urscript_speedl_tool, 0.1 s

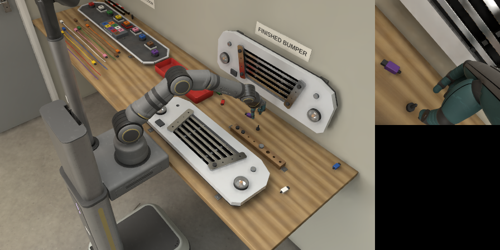R 316 1062 1142, 1 100 -1, 78 0 63, 21, tips 13 16 104, 13 61 105, 6 37 62. Base. Camera 1162, 0 70 71, 100 0 0

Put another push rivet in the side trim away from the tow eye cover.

speedl(in_tool([0.004, 0.024, 0.100, 0.02, -1.17, 0.00]), a=5)
rq_move(188)
set_thumb([0.000, 0.000, 0.000])
set_index([0.000, 0.000, 0.000])
set_middle([0.000, 0.000, 0.000])
set_base([0.000, 0.000, 0.00])
